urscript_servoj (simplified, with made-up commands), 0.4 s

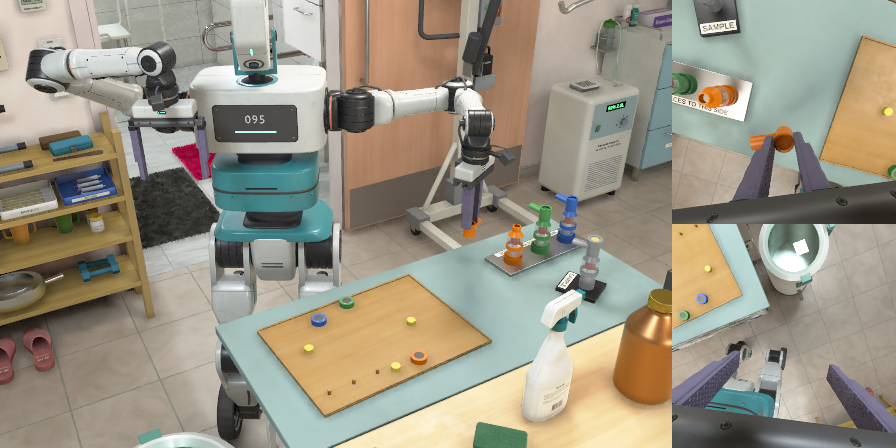R joints 133 44 -96 117 -51 98 -106, 321 -160 361, 0 0 -100, 1 -100 0, 128. L joints 97 124 -89 125 -89 98 59, 194 525 169, 0 0 -100, 85 -53 0, 29. Torso joints 381. Base. Camera 1713 281 1030, -87 -5 -50, -5 100 -2
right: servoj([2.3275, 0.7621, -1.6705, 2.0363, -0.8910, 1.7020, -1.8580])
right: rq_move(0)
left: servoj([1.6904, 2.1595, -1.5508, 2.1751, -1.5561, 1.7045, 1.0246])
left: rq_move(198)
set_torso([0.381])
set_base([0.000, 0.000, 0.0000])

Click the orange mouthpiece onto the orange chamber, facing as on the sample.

right: servoj([2.3302, 0.7613, -1.6688, 2.0326, -0.8879, 1.7060, -1.8586])
left: servoj([1.6456, 2.1992, -1.4859, 2.0631, -1.5395, 1.7196, 1.1709])
left: rq_move(218)
set_torso([0.379])
set_base([0.000, 0.000, 0.0001])
